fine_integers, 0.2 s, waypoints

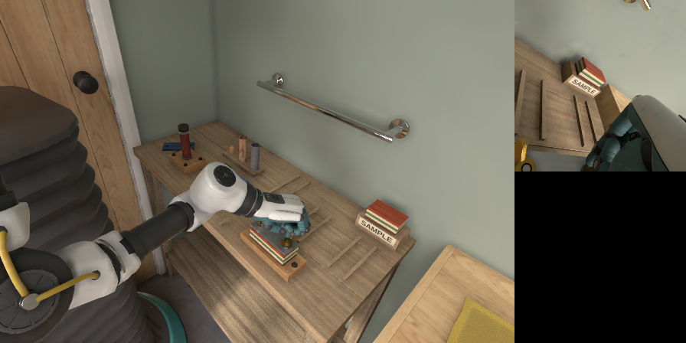R 349 -465 86, 14 -34 -93, 72 -61 33, 0, tips 21 42 81, 20 35 119, 6 43 74, -10 40 66, -22 38 59. Base. Camera -68 -633 572, 68 44 -59, 57 -82 4
34874,-46476,8608,25230,11219,-151,0,2082,4212,8091,1959,3489,11895,604,4328,7404,-1030,3978,6624,-2198,3849,5930,0,0,0

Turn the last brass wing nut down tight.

34567,-47458,8620,25139,11197,-371,0,2116,4388,7985,1353,6521,12814,602,4329,7397,-982,3987,6690,-2186,3851,5920,-6,0,-2
